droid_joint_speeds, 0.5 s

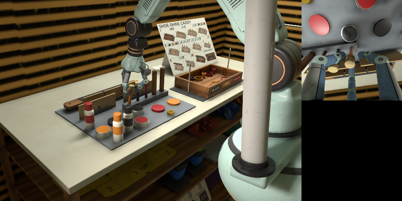R joints -4 27 108 2 28 -51, 497 45 99, 16 4 -99, 60 79 13, 38, tips 0 -27 146, 23 13 147, -23 14 147. Torso joints 271. Base. Camera -279 709 527, 64 -64 -43, -70 -71 2

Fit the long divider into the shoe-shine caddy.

[-0.02, -0.01, -0.29, -0.11, 0.36, 0.47, 0.87, 0.000, 0.012, -0.002, -0.012, -0.006, -0.003, 0.012, -0.007, -0.003, 0.000, 0.000, 0.000, 0.000]
